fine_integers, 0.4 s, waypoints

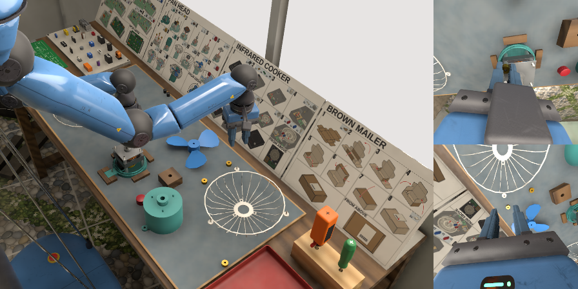R 621 -305 189, -1 0 -100, -93 36 1, 31. L 411 -21 102, 0 0 -100, -31 -95 0, 16. Base. Camera -72 -1022 1131, 46 55 -70, 78 -62 3
62128,-30478,18945,17682,-25907,-55,3132,41072,-2126,10226,-31019,4979,26,1562,0,0,0

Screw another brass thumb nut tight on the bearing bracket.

62148,-30465,18932,17681,-25904,-57,3132,41092,-2134,10195,-25276,18646,27,33,-17,-3,0
